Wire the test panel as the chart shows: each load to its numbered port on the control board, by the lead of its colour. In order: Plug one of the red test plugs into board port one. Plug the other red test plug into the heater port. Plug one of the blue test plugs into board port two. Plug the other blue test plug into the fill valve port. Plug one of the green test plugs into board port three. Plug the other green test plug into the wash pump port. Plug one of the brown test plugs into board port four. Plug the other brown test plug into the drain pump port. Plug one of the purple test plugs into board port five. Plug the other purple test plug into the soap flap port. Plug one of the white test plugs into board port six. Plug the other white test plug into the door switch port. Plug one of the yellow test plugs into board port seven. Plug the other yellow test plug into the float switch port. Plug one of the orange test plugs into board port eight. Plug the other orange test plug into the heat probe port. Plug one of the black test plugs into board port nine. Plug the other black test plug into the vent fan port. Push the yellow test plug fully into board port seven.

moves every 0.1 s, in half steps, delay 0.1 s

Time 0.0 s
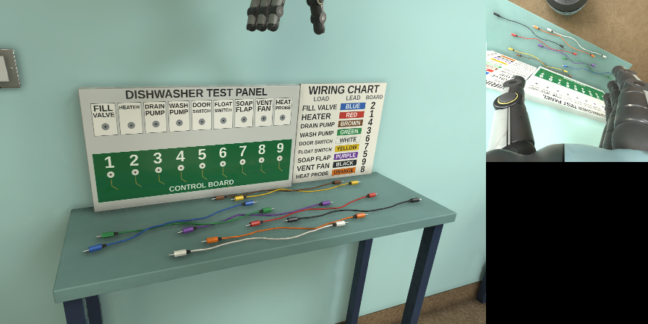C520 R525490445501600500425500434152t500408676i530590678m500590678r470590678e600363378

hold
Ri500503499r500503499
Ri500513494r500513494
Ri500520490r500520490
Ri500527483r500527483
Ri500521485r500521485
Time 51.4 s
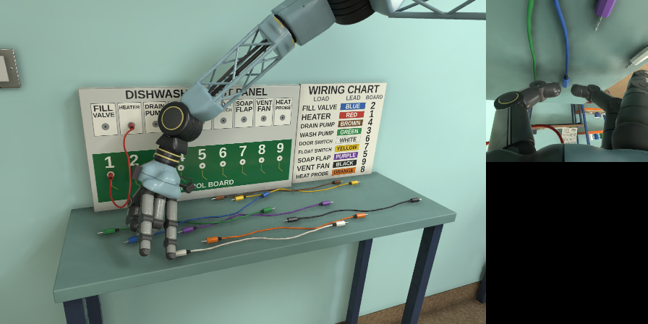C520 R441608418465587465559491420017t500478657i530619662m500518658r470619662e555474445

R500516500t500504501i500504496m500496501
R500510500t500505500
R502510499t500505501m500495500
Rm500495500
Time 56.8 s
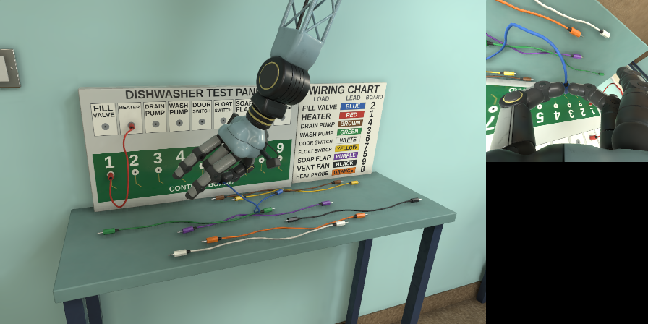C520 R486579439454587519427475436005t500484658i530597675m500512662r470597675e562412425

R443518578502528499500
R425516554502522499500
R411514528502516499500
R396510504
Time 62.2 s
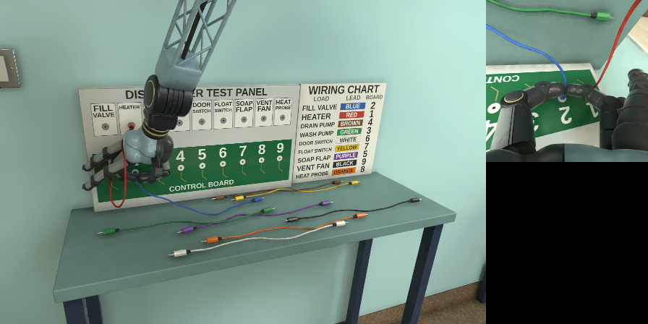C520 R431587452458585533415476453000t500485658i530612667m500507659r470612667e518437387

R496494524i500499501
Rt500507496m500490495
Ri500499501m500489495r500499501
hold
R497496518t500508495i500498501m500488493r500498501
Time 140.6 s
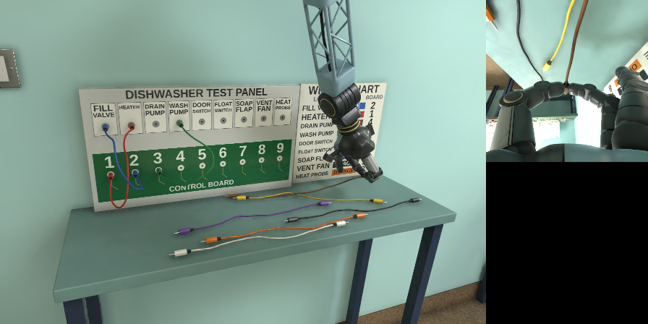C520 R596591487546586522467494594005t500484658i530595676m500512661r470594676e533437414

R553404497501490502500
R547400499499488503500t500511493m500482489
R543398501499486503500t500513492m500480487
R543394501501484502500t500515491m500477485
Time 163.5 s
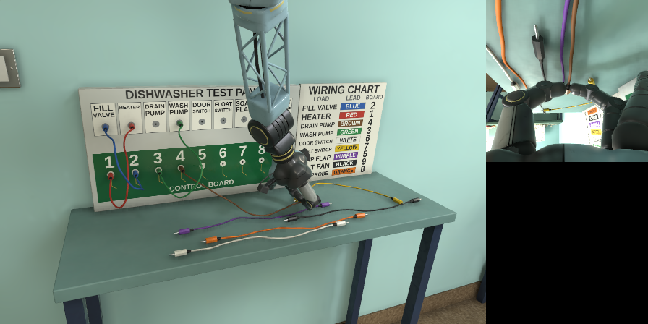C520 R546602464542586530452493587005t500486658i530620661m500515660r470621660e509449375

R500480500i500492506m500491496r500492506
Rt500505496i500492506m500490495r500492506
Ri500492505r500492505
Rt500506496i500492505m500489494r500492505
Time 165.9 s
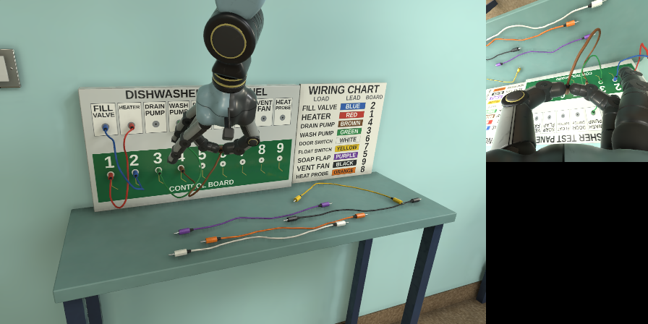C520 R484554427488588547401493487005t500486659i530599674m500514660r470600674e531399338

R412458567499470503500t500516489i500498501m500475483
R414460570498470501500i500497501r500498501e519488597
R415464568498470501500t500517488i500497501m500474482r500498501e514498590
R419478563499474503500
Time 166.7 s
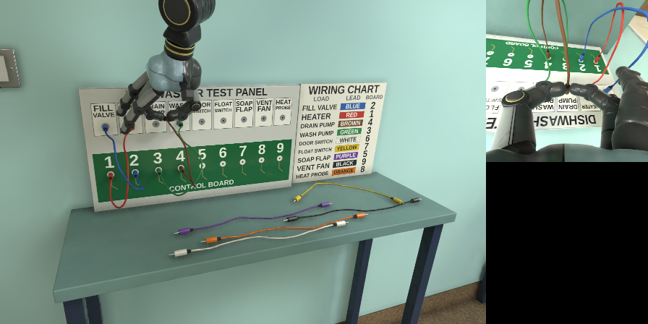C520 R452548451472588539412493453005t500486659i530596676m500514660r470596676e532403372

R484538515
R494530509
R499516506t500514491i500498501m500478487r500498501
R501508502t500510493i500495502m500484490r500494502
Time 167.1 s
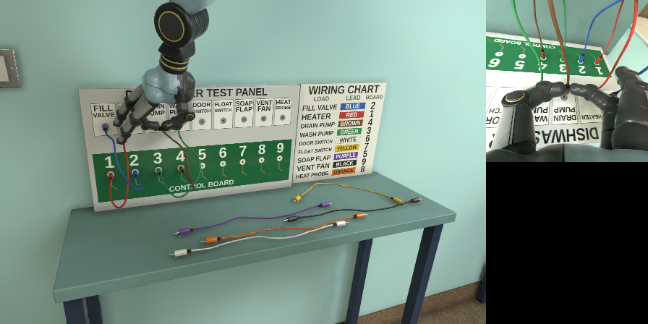C520 R449554453471588539412492453005t500486659i530595676m500514660r470595676e530408375

Rt500508495i500496501m500487493r500496502
Rt500509495i500499500m500486493r500499500
Ri500502499r500502499
hold
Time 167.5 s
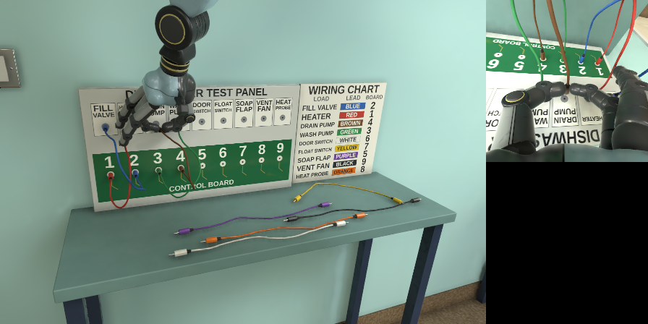C520 R449554453471588539412492453005t500486659i530592677m500514661r470592677e529408375

hold
hold
R500498507504500502500
R500496514508500505500
R498496515
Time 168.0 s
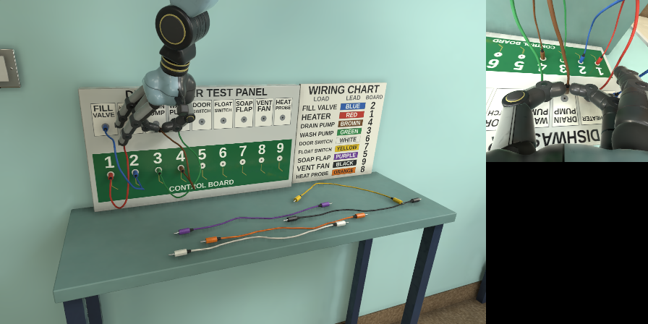C520 R449554454470587540412492453005t500486659i530593677m500514661r470593677e529409374

R497496514504500502500
R496498517504500502500t500509494i500501499m500486492r500502500
R496500512
R496502509
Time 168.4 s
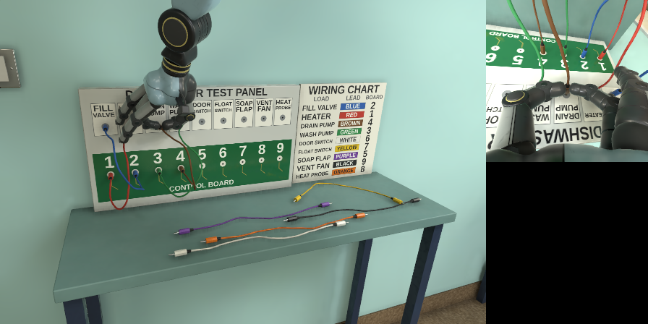C520 R449553457469585542412491452005t500486659i530593676m500514661r470594676e528410374

R498502508
R495500508
R493498507
R490496511t500510494m500484491
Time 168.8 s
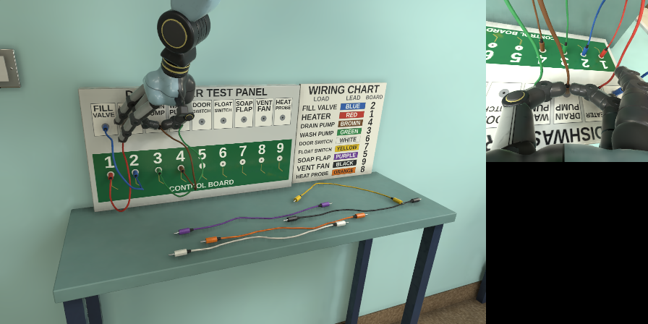C520 R448554459469585543412492453005t500486659i530594676m500514661r470595677e528410375

R489496512t500512493i500501500m500482489
R490498511t500513492m500479487
R493498511t500515491m500477485
Rt500516490m500474483
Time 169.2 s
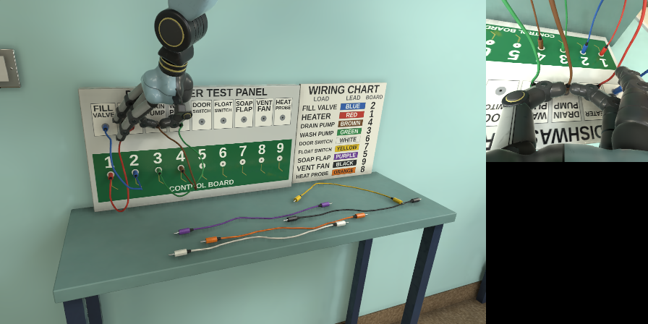C520 R446553460469585543412492453005t500486659i530595676m500515661r470595677e528411376

Rt500518488m500472481
hold
hold
R495500508t500517488m500473481r500500499
R496500505t500512492i500509496m500480487r500509495
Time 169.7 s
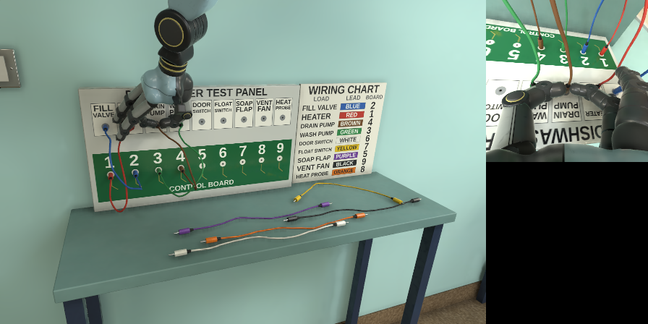C520 R446553460469585543412492453005t500486659i530595676m500515661r470595677e527411376

R498500501499498498500t500502497i500520489m500492495r500517491
R500502496497498499500t500495499i500527482m500501498r500523486
R501506487497498499500t500495499i500520485m500502499r500518487
R504510481496498498500t500502499i500511491m500496498r500513489
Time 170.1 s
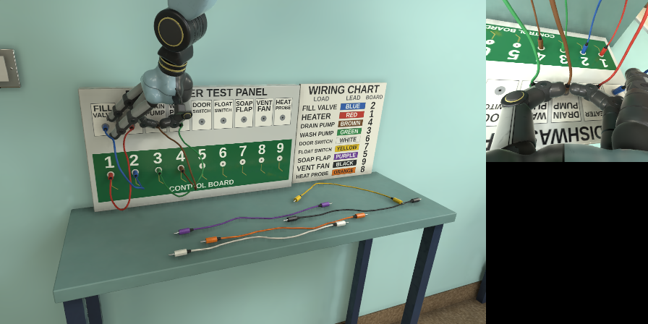C520 R446554459469585542413491452007t500484658i530617663m500514660r470614665e528411377

R503510482t500509497i500499501m500488495r500502498
R501508490497500499500t500514493i500493505m500481489r500495504
R500506496t500499501i500502498m500501502r500503498
R500500500t500503499i500503498m500495499r500503498
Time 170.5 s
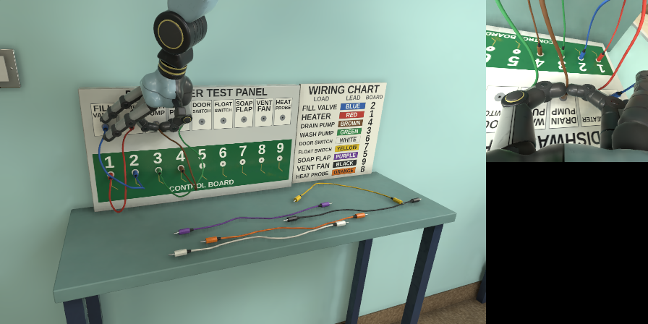C520 R447556456470587540413491452000t500488657i530618662m500509658r470618662e528411377

R499498503t500509495i500498502m500486492r500498502
R499498503t500516490i500492506m500477484r500492506
R497498507t500516490i500492506m500477484r500492506
R497496511i500492506m500477484r500492506
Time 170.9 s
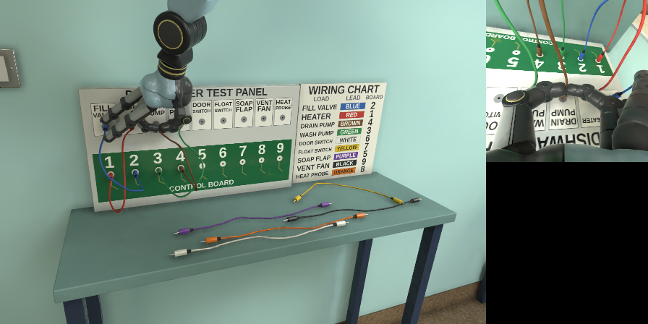C520 R447556456470587540413491452000t500488657i530618662m500508658r470618663e528411377

R498496515t500515490i500492505r500492505
R497496521i500492505m500476484r500492505
R496494524i500492505r500492505
R496494524500500500500i500492505r500492505
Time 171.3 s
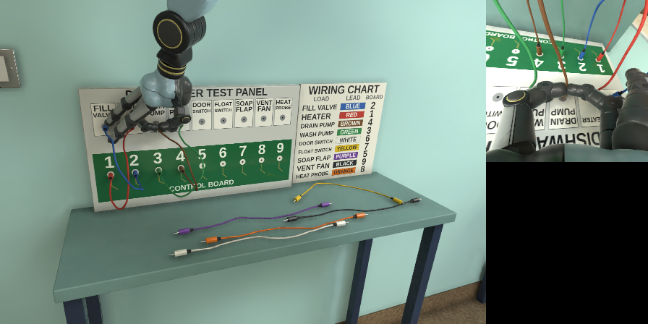C520 R446555458470587539413491452000t500489657i530607670m500508658r470607670e528411379

Rt500515490i500492505r500492505
Ri500493504r500494503
R496494524
hold
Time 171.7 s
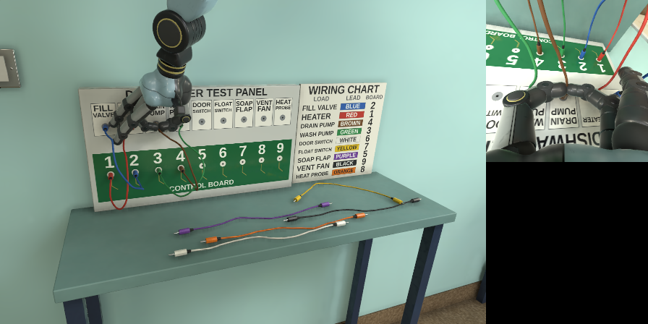C520 R446555458470587539413492451000t500489657i530598675m500508658r470598675e529411380

Rr500498501
R497494521
R499498513
R499500506
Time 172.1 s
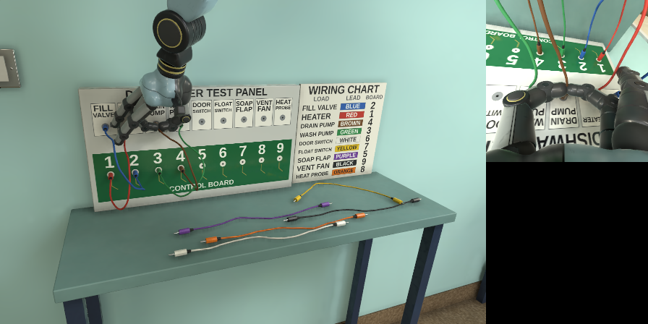C520 R446555458470587539413492451000t500489657i530597676m500508658r470596676e528411379

R500500504
R502500503t500514491i500500499m500477485r500500499
R502498503t500507494i500509495m500487491r500509495
R501498502t500495499i500520487m500504499r500519489
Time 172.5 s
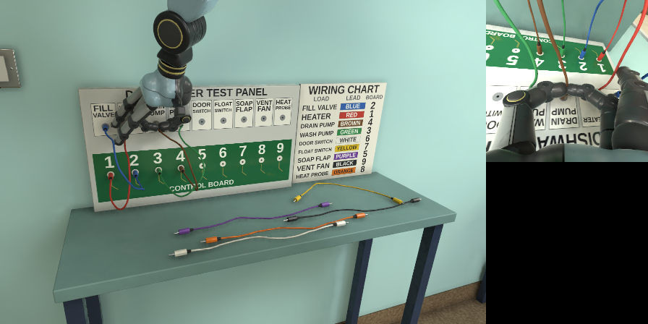C520 R446555458470587539413491452000t500489657i530597675m500508659r470595676e528411379

R500498500t500488501i500523485m500513501r500522487
Rt500487502i500518487m500515502r500516489
Rt500490501i500510492m500512502r500512490
Rt500496500i500505496m500504501r500505495
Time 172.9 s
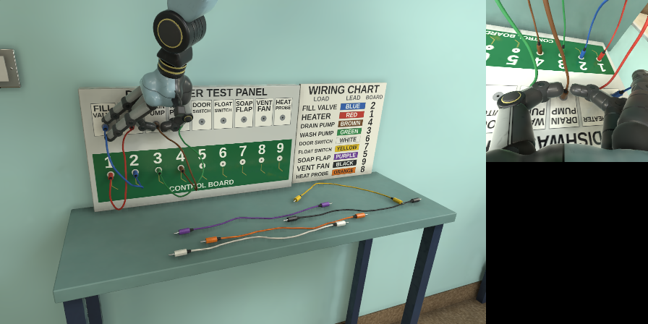C520 R446555458470587540413491452019t500478658i530621660m500520660r470619662e528411379

R503500501r500506494
Rt500499500m500499500r500503497
Rt500499501i500501499
Rr500503497
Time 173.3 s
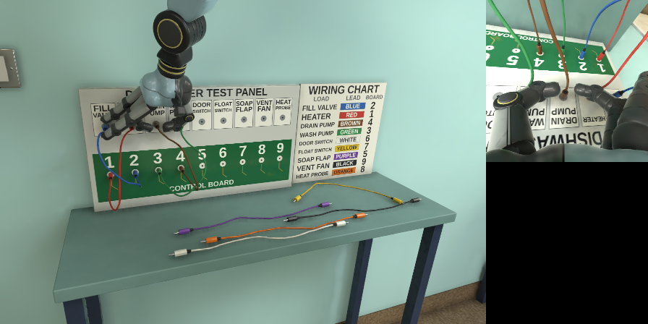C520 R446555457470587540413492452023t500476657i530625657m500522660r470617663e528411378

R503496498r500503497
R506490494r500504496
R510478486
R513464480r500506495
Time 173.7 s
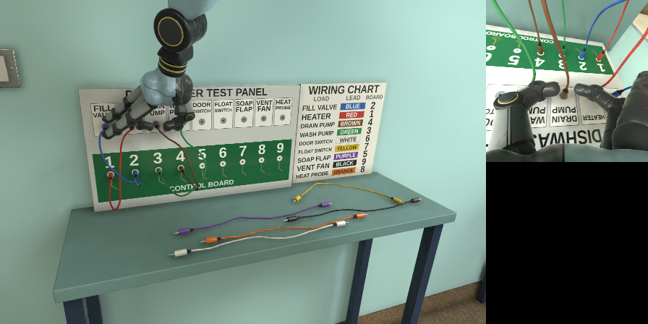C520 R448553456470587540413492452023t500476658i530623658m500522660r470615665e529409377

R519452469500496500500
R525450458499492498500
R530464443497484499500t500501500r500505496
R531486429496474498500r500505496
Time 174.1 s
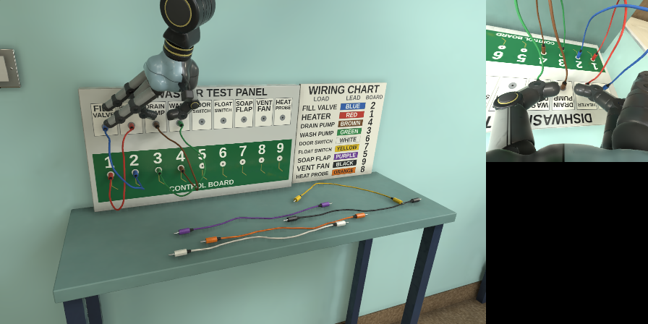C520 R452544447467587537416491446023t500476658i530623658m500522660r470619662e537398373

R538518414495464496500r500505496
R542544402492456495500r500504496
R545566396491448494500
R546576393491444494500
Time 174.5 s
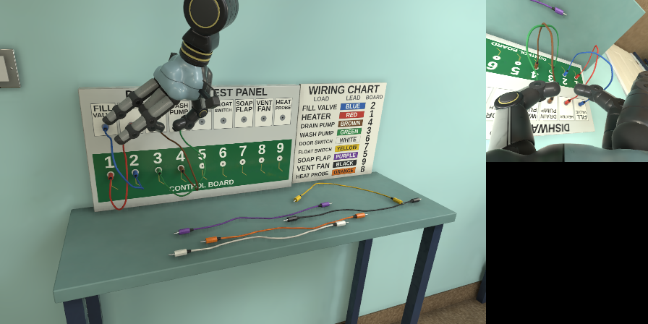C520 R461551427461589523436492424022t500476658i530623658m500522660r470623658e545393381

R545588396492438491500
R544594401491434489500
R536596425491434489500
R526590451494436490500
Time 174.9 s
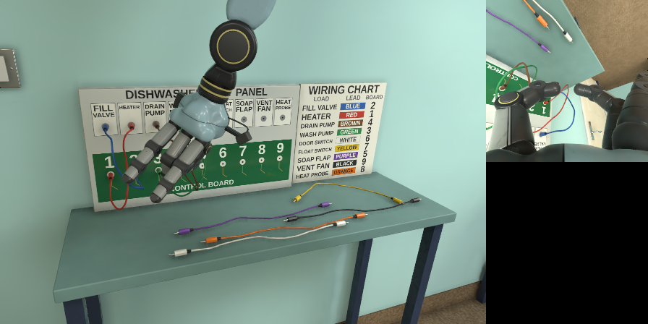C520 R470570407463593501476491403022t500477658i530623658m500522660r470624657e547402400

R516586480495440492500e528598638
R504582510496442490500e533610638
R493576542496448490500e539620634
R483564570496458493500e544618619
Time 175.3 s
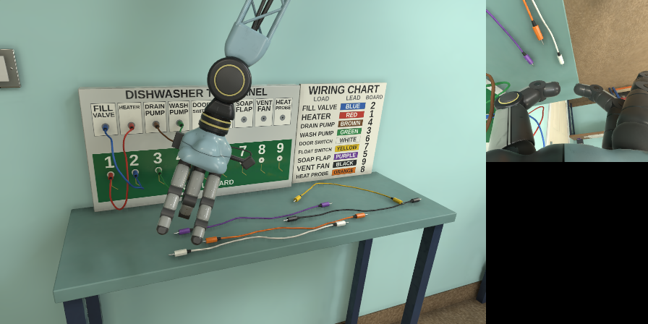C520 R471587407472595486517490402022t500476658i530623658m500522660r470625657e552423425

R476550579498468497500e541608595
R477538576499478498500
R480530562501488497500
R485520547502494499500
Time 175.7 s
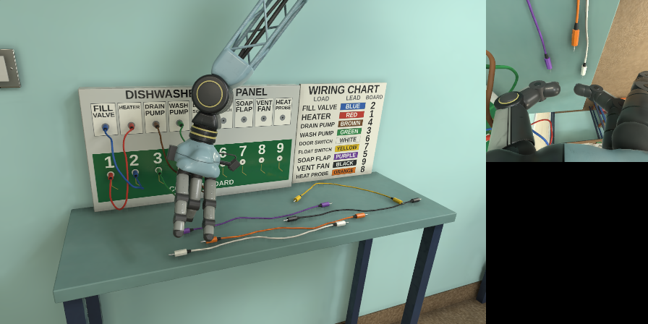C520 R467595422478596480534488407022t500477658i530623658m500522660r470624657e558442440

R488512529
R493508519
R497506511500500500500
hold
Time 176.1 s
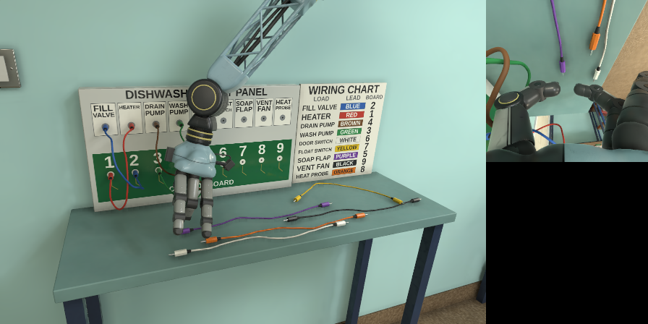C520 R465598427478596480535489407022t500477658i530623658m500522660r470625657e559446442

hold
hold
R503508501499498506500
R507518503497496514500
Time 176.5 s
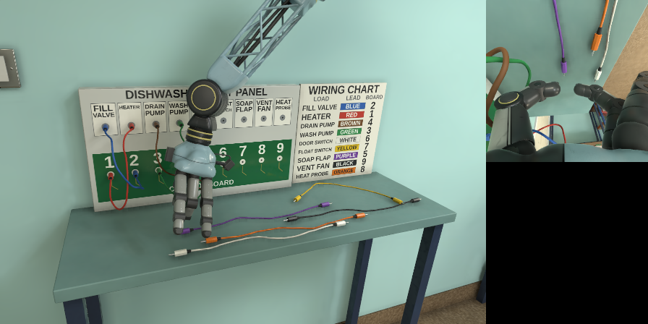C520 R465598427477595480536489407022t500477658i530623658m500522660r470625657e560447443

R516532507493494523500
R519540507490492530500
R519542507491492527500
R513538506493494523500
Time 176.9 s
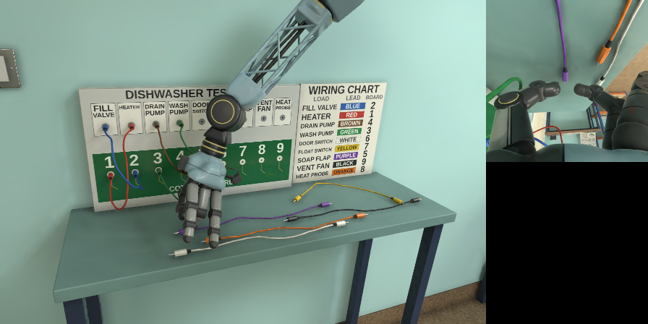C520 R467605428462589473542491410022t500477658i530623658m500522660r470625657e573460454

R506530501497496514500
R503524501t500501500i500501499m500498500
R500516500t500505500m500495500
R502512499m500495500
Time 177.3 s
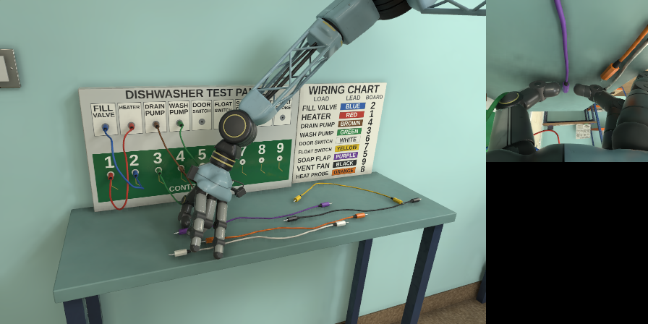C520 R468610428458586471544492411019t500478658i530624658m500520660r470625657e578468457

R502510499i500501499m500495500
Rt500503501m500495500
Rt500502501m500495500
Rt500502501m500495500
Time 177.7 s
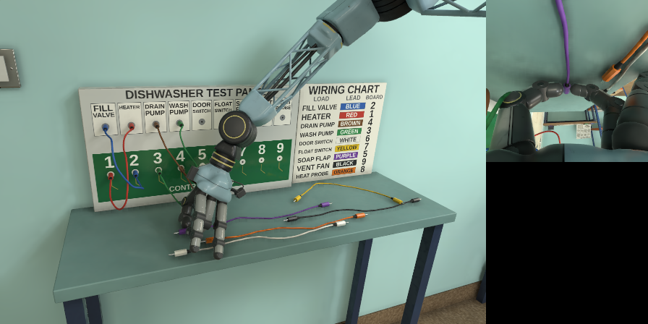C520 R468610429458586472544492411009t500482657i530625657m500514660r470625657e578468457

Rt500503501m500495500
Rt500501499m500495497r500499501
Rt500502499i500498502m500494497r500497503
Rt500503499i500497503m500494497r500495505
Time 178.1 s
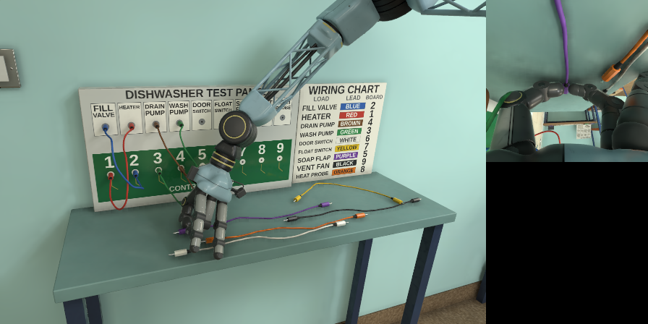C520 R468610429458586471544492411006t500482657i530624657m500512660r470624658e578468457

Rt500504499i500496503m500493497r500494505
Ri500495504m500493496r500496503
R502502499
R502496499t500505498i500493506m500491495r500496503
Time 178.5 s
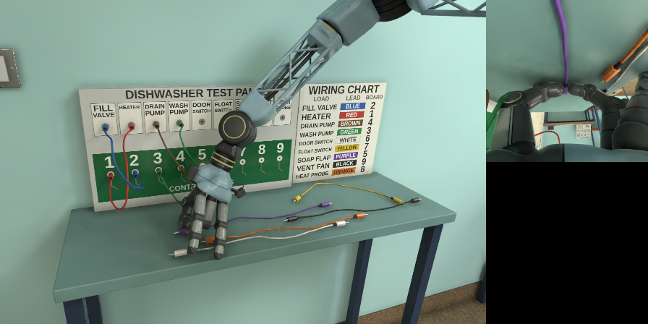C520 R468610428458586471544492411006t500483657i530624658m500512660r470618662e578468457

R502484499t500506498i500493506m500490495r500495504
R500468500t500506497i500492506r500495504
R499452498t500507497i500493505m500489494r500496503
R499444498t500508496i500493505m500488493r500496502
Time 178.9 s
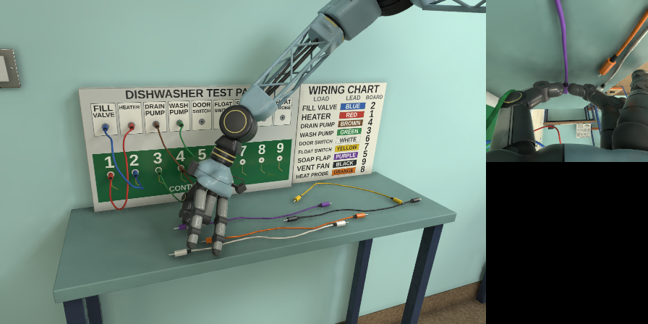C520 R468604428458586472544492411006t500483658i530615665m500512660r470613667e579463457

R500460500i500492505m500487493r500495503
Ri500492505r500492505
Ri500492505r500492505
Rt500508496i500492505m500486492r500492505
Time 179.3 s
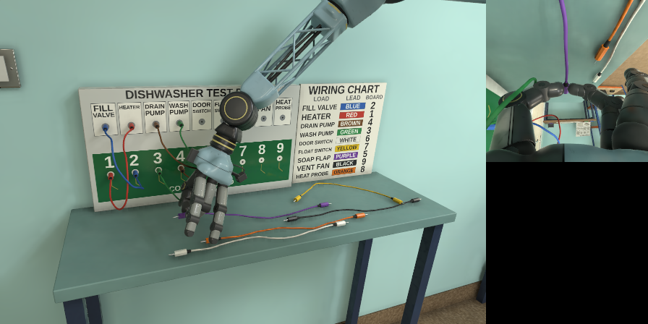C520 R468599428458586472544492411005t500483658i530606671m500512661r470605672e580459457

Ri500492504r500494503
R504498495i500493503r500496502
R508498490498502501500
R518496477497508499500i500497502r500497501
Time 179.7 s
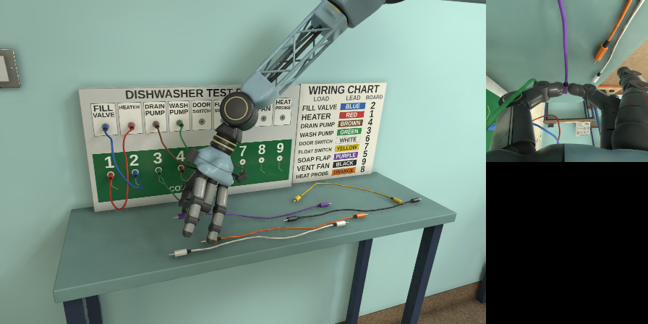C520 R469599427457586471544492410005t500483658i530597675m500511661r470599675e581458457

R530492465499512498500
R543484456498520497500t500509495m500485491r500497501
R559478455497530495500t500511494i500499500m500482489
R573468470495544496500t500513493m500480487
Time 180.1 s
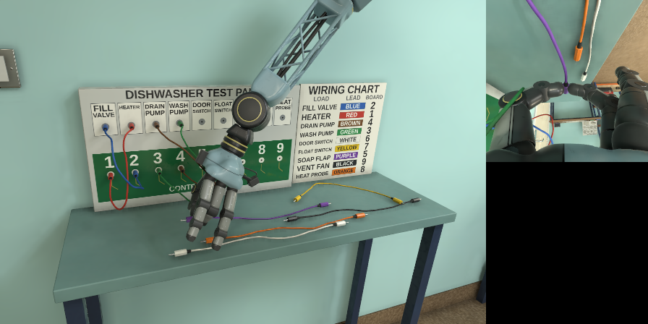C520 R478596419455586476529489405005t500483658i530595676m500511661r470595676e576443451

R582460488492554495500t500514492m500478486
R589454510490564495500i500502499m500477485r500501500
R594448533490574495500t500515491i500503499r500502499e507402448
R590448549488578496500m500476484r500502499e524414459
